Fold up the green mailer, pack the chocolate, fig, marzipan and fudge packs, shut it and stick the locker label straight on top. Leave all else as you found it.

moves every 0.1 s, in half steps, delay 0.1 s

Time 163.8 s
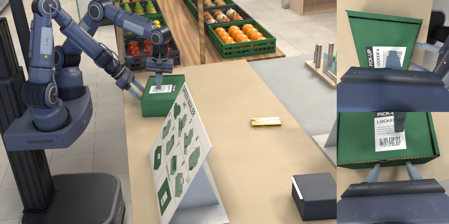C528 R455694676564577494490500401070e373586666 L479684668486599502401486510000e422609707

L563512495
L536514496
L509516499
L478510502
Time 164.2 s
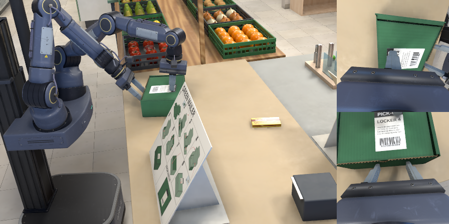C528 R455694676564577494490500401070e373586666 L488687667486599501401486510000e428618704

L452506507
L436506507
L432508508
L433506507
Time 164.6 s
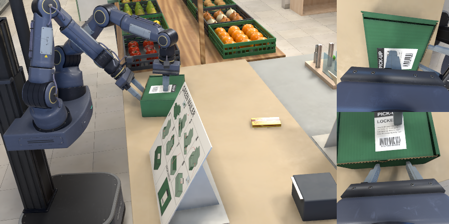C528 R455694676564577493490500401070e373586666 L478687668488599501401488510000e421607708

L435508506e465462508
Re505500497 L433508507
L440504514
L477492543
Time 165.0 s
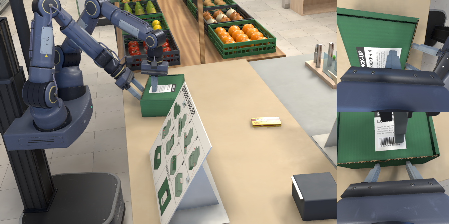C528 R455694676564577494490500401070e373586665 L466687670487599501401487510000e413599711

L526478571
L572476558
L594488521
L596502498
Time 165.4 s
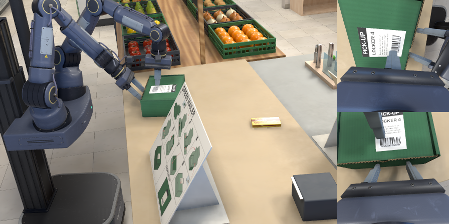C528 R455694676564577494490500401070e373586665 L478684680486599501401486510000e419603714

L581510494
L549514495
L512516497
L477510501
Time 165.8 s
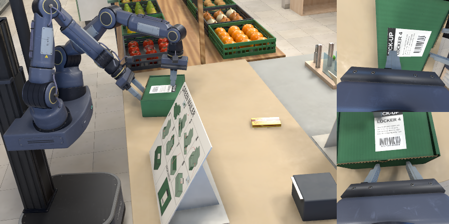C528 R455694676564577494490500401070e373586665 L489687679486599501401486510000e427613711

L453506504
L435508506
L432508505
L432508505e463460509
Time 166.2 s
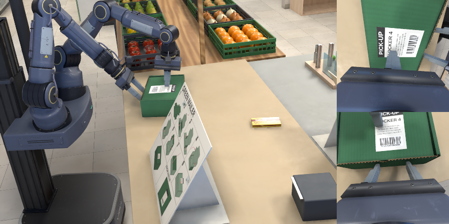C528 R455694676564577494490500400070e373586665 L479687680488599501401488510000e420604715

L431508506e463464509
L431508506e467468511
L436508507e468472513
L457506503
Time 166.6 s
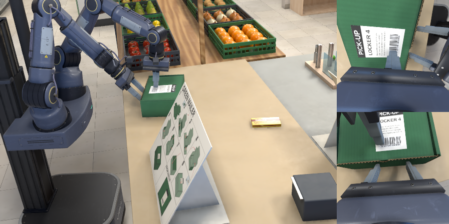C528 R455694676564577494490500400070e373586665 L467687682488599501401488510000e413597717

L478506502
hold
hold
R480466487499502498490 L489470509499500503540
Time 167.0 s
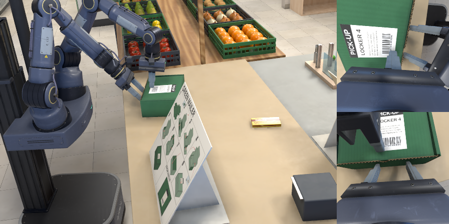C528 R455694676564577494490500400070e373586665 L465687682488599501401487510000e412596717

R460434471 L485438521499500503540
R460420452 L480430543500500500540
R475420435500500500500 L475444565501502502540
R484418427 L475450580501500502540
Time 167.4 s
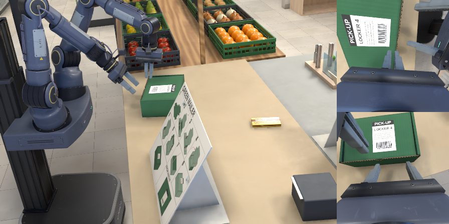C528 R449678667564576494490500401060e366579638 L461675691486599501401486510022e405590726

R486420426 L474452578500500500538
R486420426 L473454576
R488424429 L472454579
R492450453 L472454579
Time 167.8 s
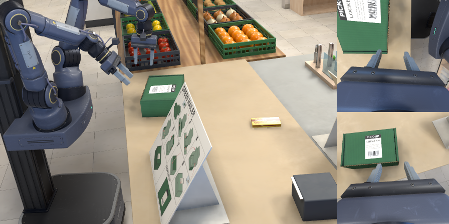C528 R446662652564577494490500401060e358583606 L456665707487599501401487510060e395585738

L474456571
L483472548
hold
hold
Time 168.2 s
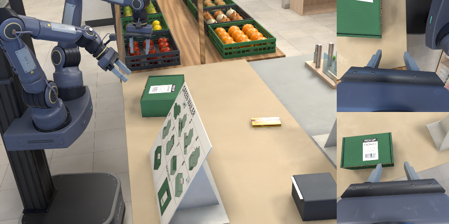C528 R446660650564577493490500401060e357584603 L453660717486599501401486510060e389583744

hold
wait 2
R498498501
R499498503
hold
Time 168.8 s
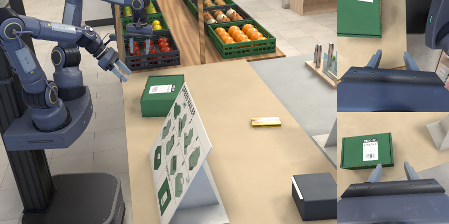C528 R446660650564576493490500401060e357584603 L453660717486599501401486510060e390583744

R498498501
hold
hold
hold
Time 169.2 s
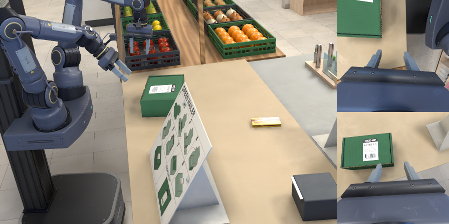C528 R446660650564576493490500401060e357584603 L453660717486599501401486510060e390583744

hold
hold
hold
hold
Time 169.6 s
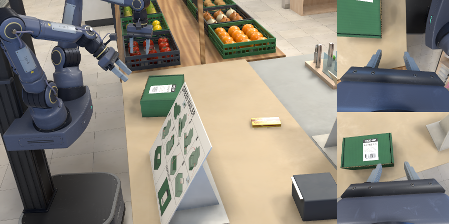C528 R446660650564576493490500401060e357584603 L453660717486599501401486510060e390583744

done
